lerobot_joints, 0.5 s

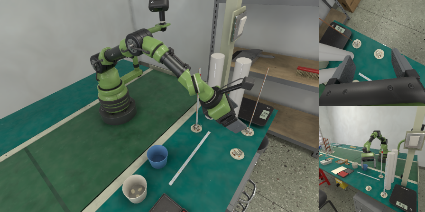R joints -2 59 63 44 38 95, 514 94 928, 54 45 -71, 61 -79 -4, 80. Camera 627 -333 1313, -55 55 -63, 75 65 -9
{"j1.pos": -1.8, "j2.pos": 58.8, "j3.pos": 62.6, "j4.pos": 44.3, "j5.pos": 37.7, "j6.pos": 95.0, "grip.pos": 85}

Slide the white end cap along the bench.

{"j1.pos": -3.2, "j2.pos": 75.6, "j3.pos": 59.3, "j4.pos": 83.6, "j5.pos": 24.9, "j6.pos": 64.4, "grip.pos": 85}
